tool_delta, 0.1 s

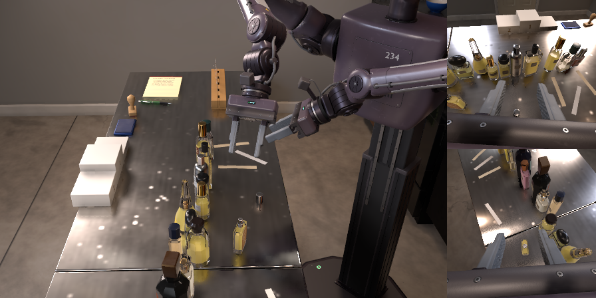R 48 566 873, -19 77 -62, -96 -1 29, 48. L 130 614 1034, -79 58 21, 25 0 97, 46. Camera 855, 0 54 84, 100 0 0

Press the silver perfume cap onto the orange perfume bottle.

R500500499500500500501 L500501499
